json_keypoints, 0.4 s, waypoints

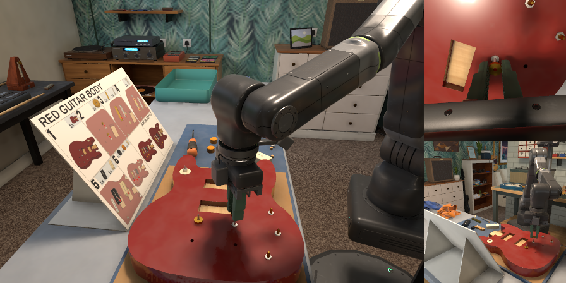R 428 417 96, 0 0 -100, -65 76 0, 16. Camera 307 824 471, 34 -82 -47, -92 -39 0
{"arm": {"points": [428.7, 416.6, 216.2, 440.2, 403.1, 96.2, 416.7, 430.3, 96.2]}}

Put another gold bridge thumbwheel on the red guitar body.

{"arm": {"points": [429.3, 415.7, 209.2, 435.6, 408.2, 89.2, 422.6, 423.3, 89.2]}}
